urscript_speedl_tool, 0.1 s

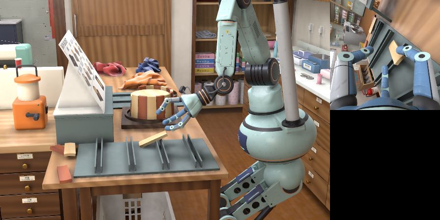R -1 526 1546, -86 50 -11, 49 87 6, 59, tips 0 -38 147, 32 19 146, -32 19 146. Base. Camera 633, 0 30 95, 100 0 0

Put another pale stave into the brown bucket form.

speedl(in_tool([0.010, 0.059, 0.030, 0.00, 0.00, 0.00]), a=5)
rq_move(149)
set_thumb([0.000, 0.000, 0.000])
set_index([0.000, 0.000, 0.000])
set_middle([0.000, 0.000, 0.000])
set_base([0.000, 0.000, 0.00])
